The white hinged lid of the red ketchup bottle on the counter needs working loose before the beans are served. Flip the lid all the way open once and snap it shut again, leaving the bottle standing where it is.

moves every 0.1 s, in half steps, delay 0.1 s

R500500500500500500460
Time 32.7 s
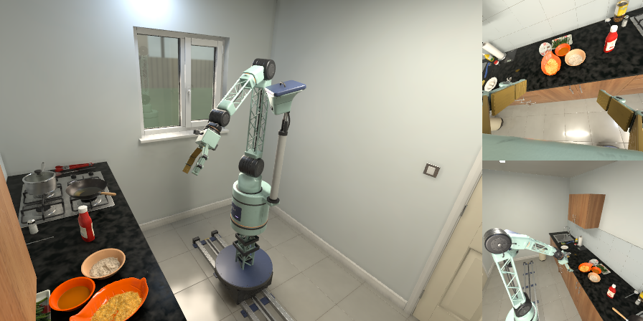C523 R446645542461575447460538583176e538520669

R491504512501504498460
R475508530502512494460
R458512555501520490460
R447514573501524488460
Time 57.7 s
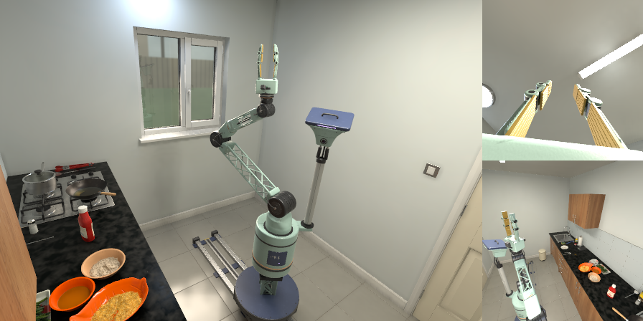C523 R539492639493400507597491475061e475647697

R483504510495494495500
R463508521491488493500
R440512531487482488500
R422514537483478485500
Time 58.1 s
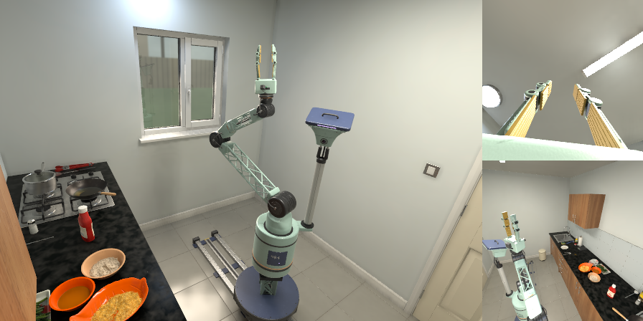C523 R534493642489401510597487481061e474647696

R417518539480474482500
R405522536478472482500
R408524533478472482500
R403526529477474479500
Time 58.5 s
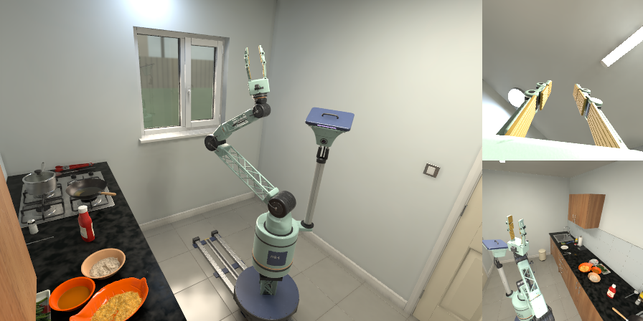C523 R519496649477404518597477499061e466652690

R406528526477474479500
R406530518476472481500
R407532514476472481500
R409530508476472481500
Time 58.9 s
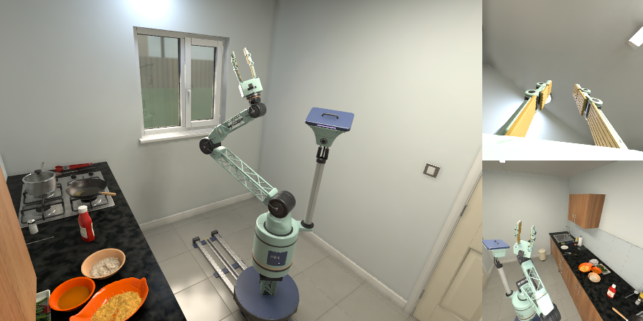C523 R500502654462411526592467522061e458655682

R410530502476472481500
R410530496476470483500
R416528489475470485500
R418526482475470487500
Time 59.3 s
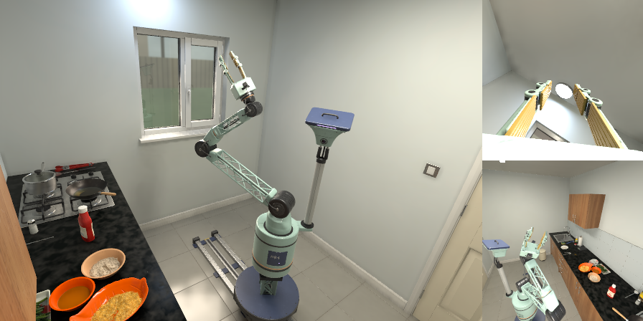C523 R479509655445422529579462548061e451657672

R424520473477470487500
R425516469476470489500
R428510468476470489500
R421506464476470489500
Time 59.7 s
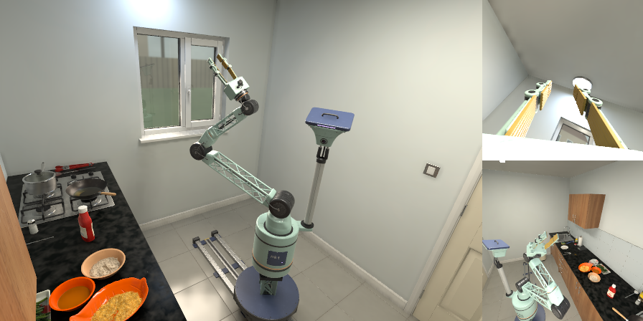C523 R463513650434431528564467569061e445658659

R423502464476470489500
R417504461475470487500
R415504460475472485500
R413502455475474485500
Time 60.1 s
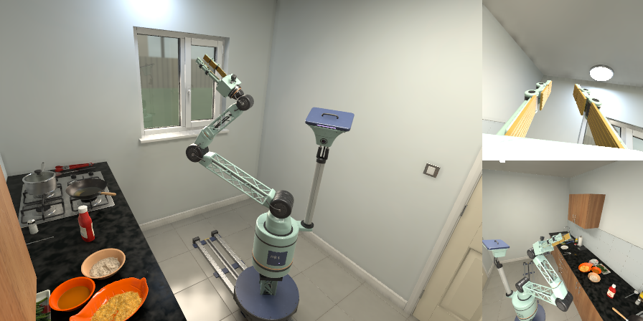C523 R446514642423441524545477586061e441656646

R413502453475474485500
R412504449475474485500
R412506451475474485500
R408508444475476485500
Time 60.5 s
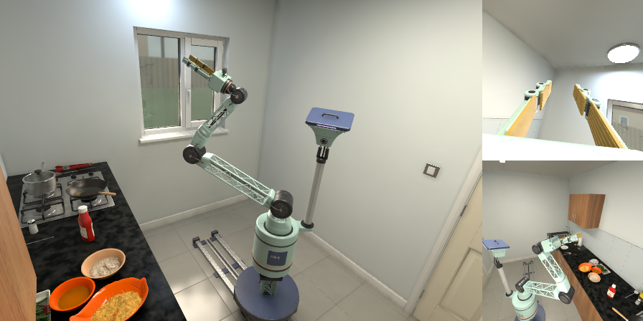C523 R428515633414453519526490596061e438653633

R410510442474476482500
R410512436474478480500
R411514438474480480500
R411518432476480481500
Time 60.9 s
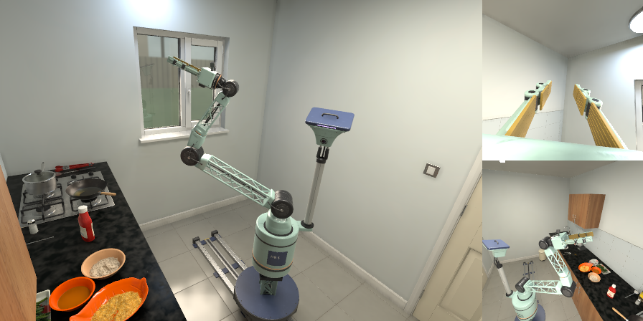C523 R409517621406468511510506599061e437650620

R415520433476480481500
R418522430477482479500
R418526428477484479500
R423528427477484479500
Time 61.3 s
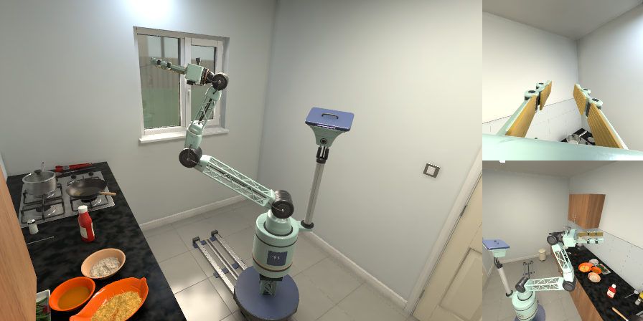C523 R391521607401483503499522597061e437648608

R423532427477486477500
R425536426479486478500
R428538422479488478500
R429542427479488478500
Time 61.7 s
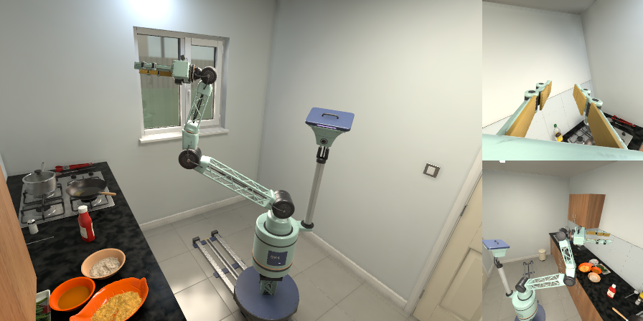C523 R376528591400499495495538592061e438645597

R432546423482490476500
R435550428484492475500
R435556428484492475500
R437560433484494475500
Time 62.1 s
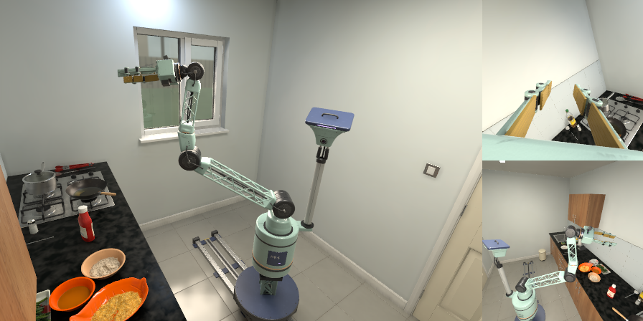C523 R361538576402516488498551586061e439643587

R434566438485494473500
R435572441487496473500
R437578456490498475500
R437584464492498475500
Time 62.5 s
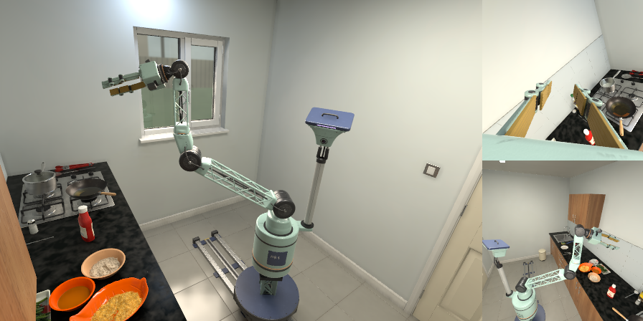C523 R348552564407534483507559580061e441641581

R437588472493498473500
R442590476494500476500
R444594476496500476500
R448596477496500476500
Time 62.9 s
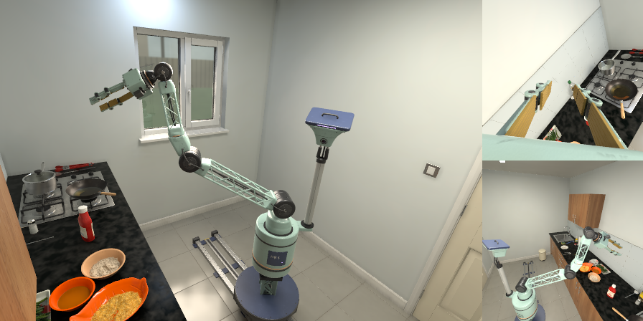C523 R336570558415549481518560578061e441641579

R451598480496500476500
R455600482496500478500
R455604482498500479500
R459604483498500479500
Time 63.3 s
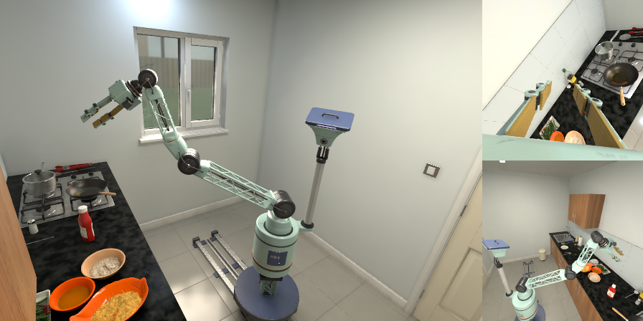C523 R326591553425562479528559576061e439644578

R464602482498500479500
R465604482498502479500
R467606483498502479500
R473604484499500479500
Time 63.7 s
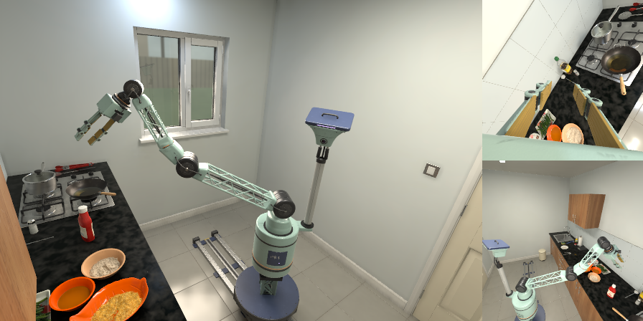C523 R318613549435573479537555575061e437649577

R475604487499500481500
R477608485499500481500
R479610484499500479500
R481608485499500479500
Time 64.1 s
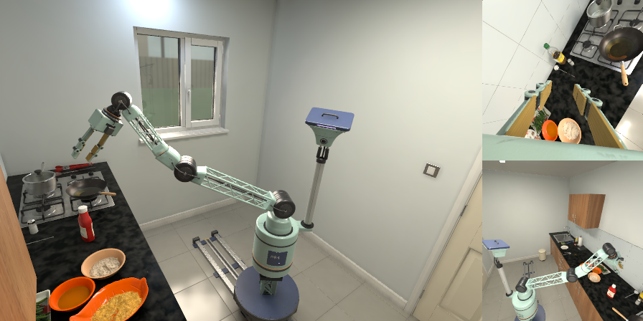C523 R314632547444580478544550574061e435655576

R485608488499500481500
R485612488499500481500
R489610489499498481500
R493608488499498481500
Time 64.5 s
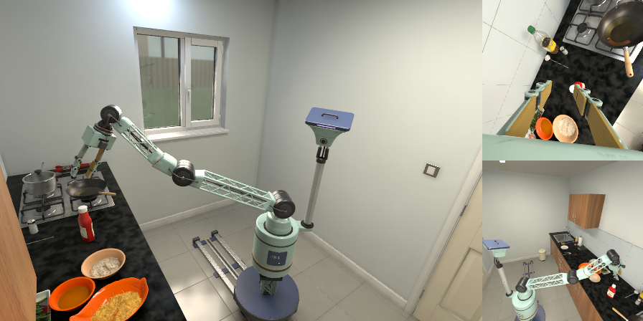C523 R310657543458588478551543574061e432662575

R494608490501500482500
R494610490501500482500
R500594492500498484500
R500578494499498487500
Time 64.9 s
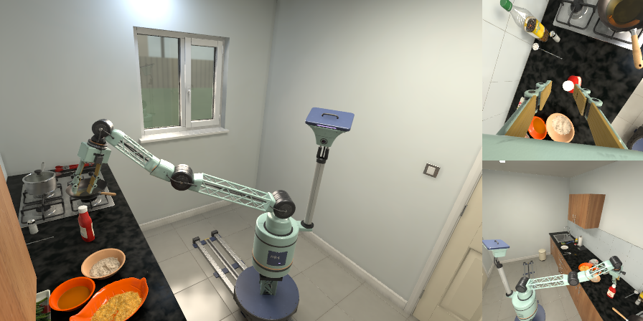C523 R309679541470593478556536574061e430668575

R502556494501498490500
R501540498500500492500
R502518499
hold
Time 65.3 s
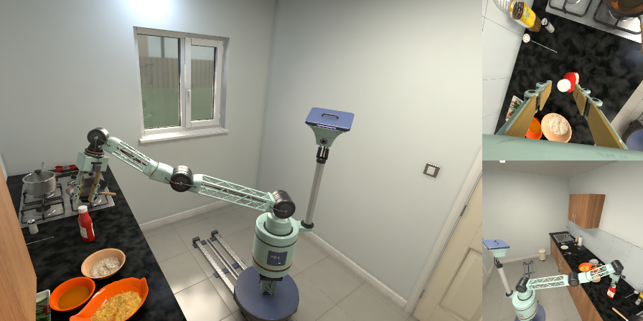C523 R309691540476595477558532575061e429671575

hold
hold
R498508499504500501500
R498518499506500500500
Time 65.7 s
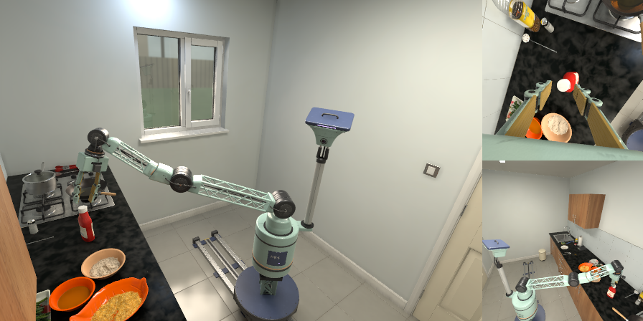C523 R309691540476594478558532575061e429672575

R496532493507500498500
R494534492507500498500
R494532490
R494530492504500501493
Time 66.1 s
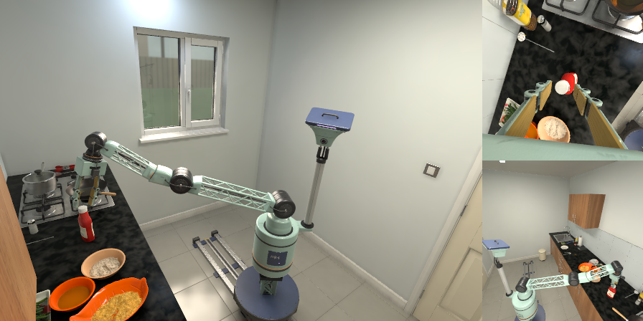C523 R308697539477596482558528576061e429673572

R495520495
R497514497
hold
hold
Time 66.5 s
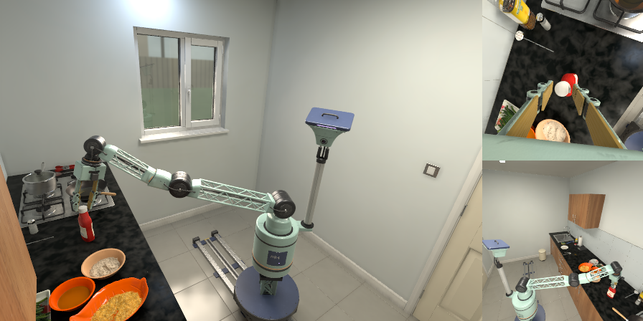C523 R307700538477596483558528577055e428678570

hold
R500498500500500500475
R500500500
hold
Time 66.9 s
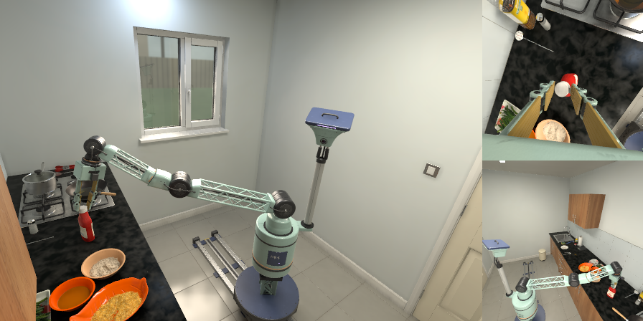C523 R307701538477596483558528577043e428678571

hold
R500502500504502501500
R501504498508502502500
R501506496512502501500
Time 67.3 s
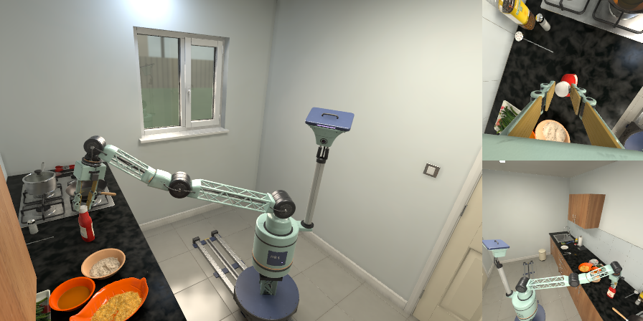C523 R307701538476596484558527577042e428679570

R501506498516502500500
R503504497520504501500
R499504496524504504500
R501504496524504502500
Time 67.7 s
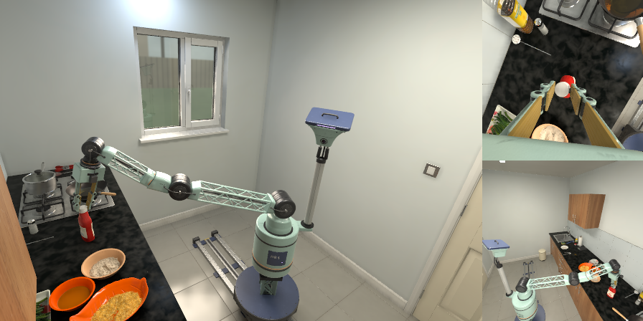C523 R307701538473596494559522578042e429679565

R503500497526502503500
R499500496523502506500
R499502496520502503500
R505498497515502500510
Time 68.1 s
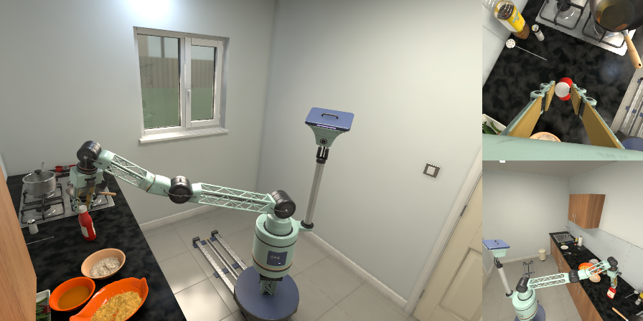C523 R307701537471595509560511579043e431679558

R497498497508500502507
hold
hold
R497504497
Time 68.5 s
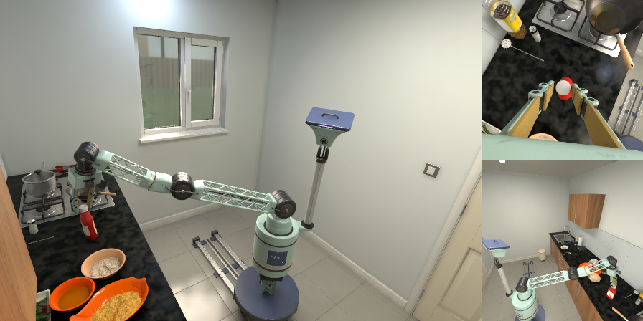C523 R307700537471595514561507579050e434671555

hold
hold
hold
hold
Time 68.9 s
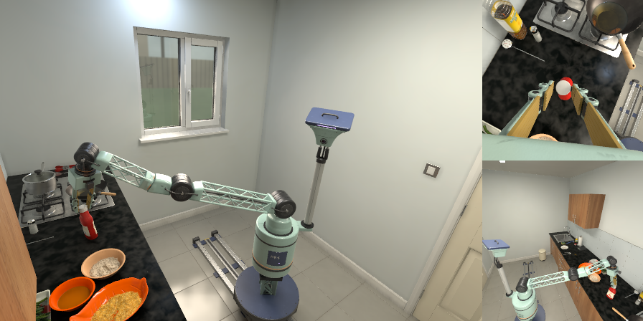C523 R307701537471595514561507579050e433673554

hold
R501500502
R505500505
R506502508
R506504510
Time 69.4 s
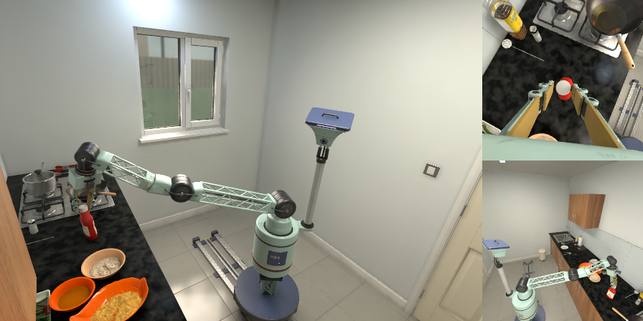C523 R308700537471595514560507579050e432676554

R506502510
R505502512
R504502509
R502502509
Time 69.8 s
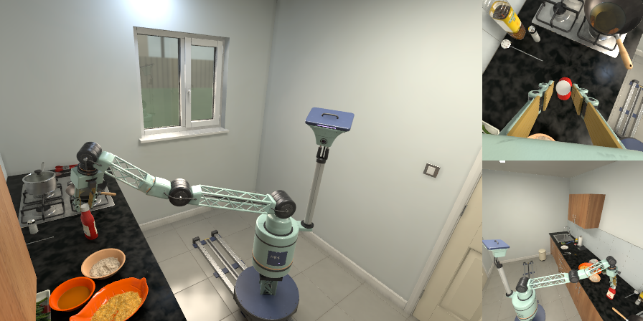C523 R309700539471595514560507579050e431682555

R502500507
R502498507
R502500507
hold
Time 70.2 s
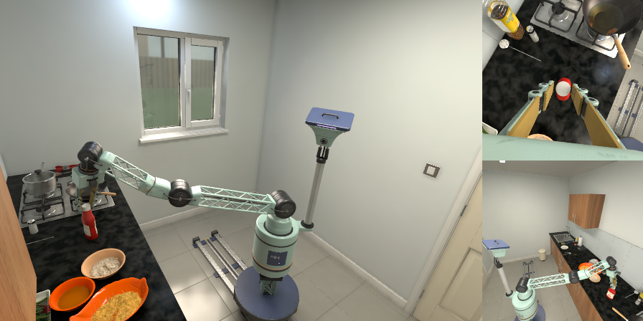C523 R309701541471595514560507579050e430683556

hold
hold
hold
R500500500500500500480
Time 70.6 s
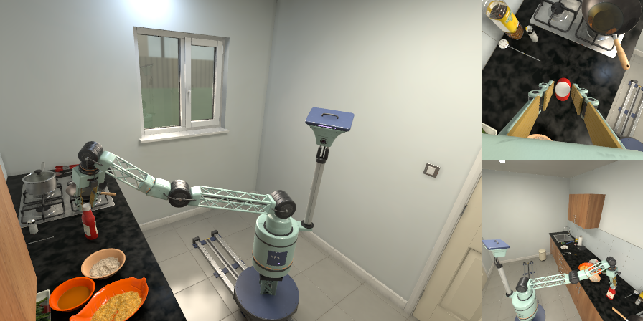C523 R309701541471595514561507579050e430684556

hold
hold
hold
hold
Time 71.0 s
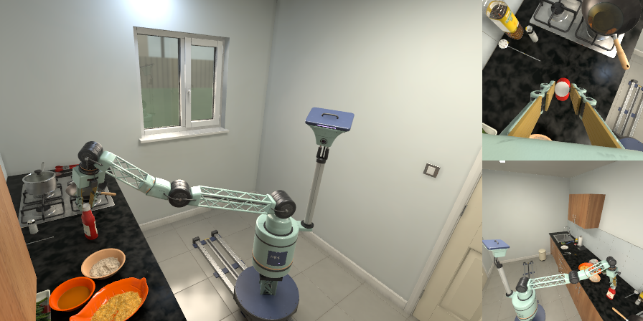C523 R309701541471595514561507579042e430684556

R500498500
R500494500
R500492500
R499490496
R496492491
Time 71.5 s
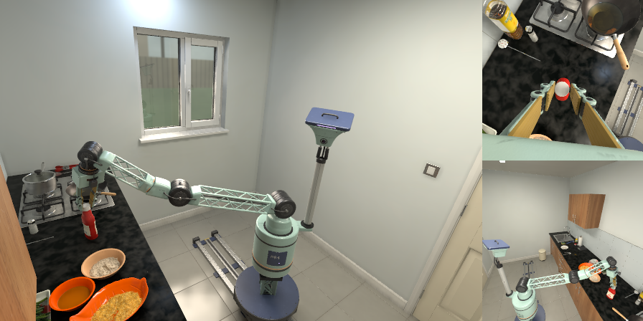C523 R309700541472595514561506579042e430682556

R495494486
R494494484
R494488484
R494490486
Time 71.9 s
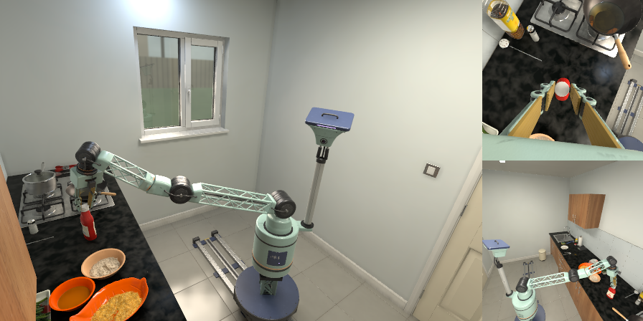C523 R308700539472595515561506579042e432677555

R496494491
R497498495
R498506499
R502504501
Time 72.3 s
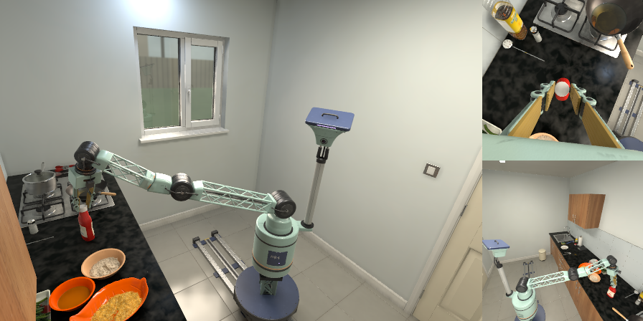C523 R307700537471595514560507579042e433674555

R502500499500500500515
hold
hold
R500502500
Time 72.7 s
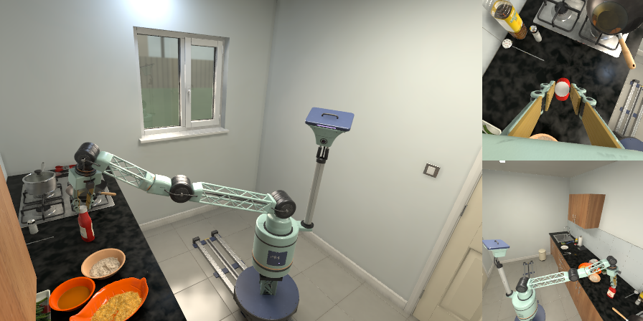C523 R307701537471595514560507579045e432675554

hold
hold
hold
hold
R495498495493500502500
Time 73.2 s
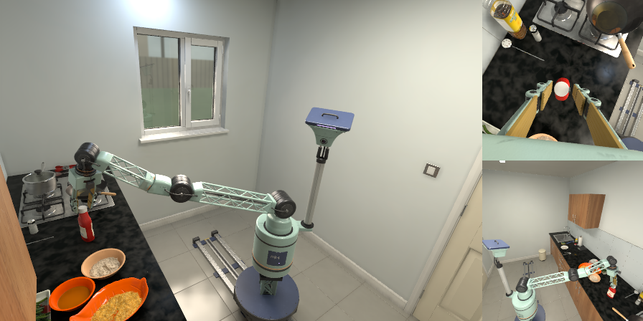C523 R307701537471595514561507579058e432675554

R492498490486500505500
R491498489482498505500
R491500489482498505500
R493498494486500505500
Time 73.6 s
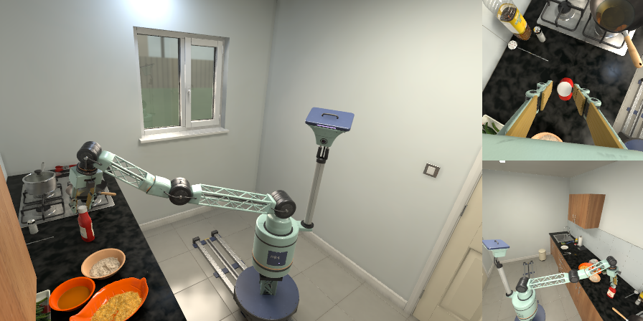C523 R306700535468595507560514579058e430682556

R495500495489500501500
R497500495
hold
hold
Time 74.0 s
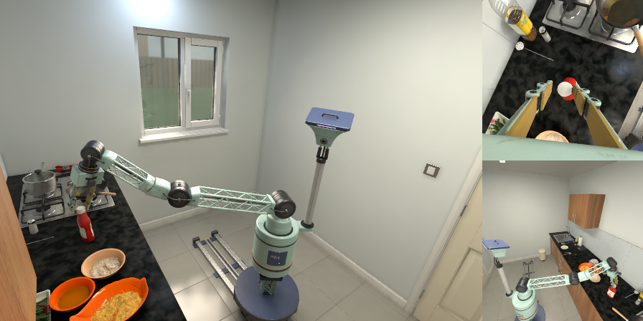C523 R305700534466594500559522578058e429686559

R500500500499500502472
hold
hold
hold
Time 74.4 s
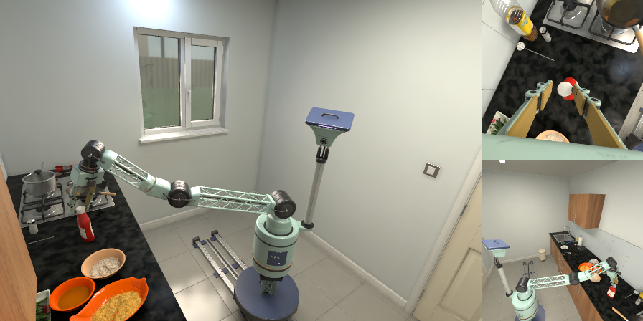C523 R305700534466594499559522578057e429687559

hold
hold
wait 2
R500502500
R502504501501500498500
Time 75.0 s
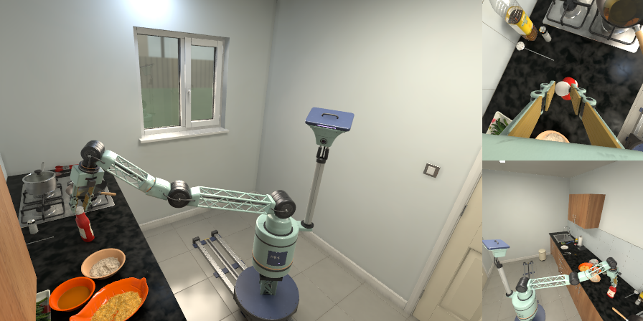C523 R305700534466594499559522578042e429687559

R505506505503500497500
R508506510505500495500
R508506515505500495500
R508506515508500492500
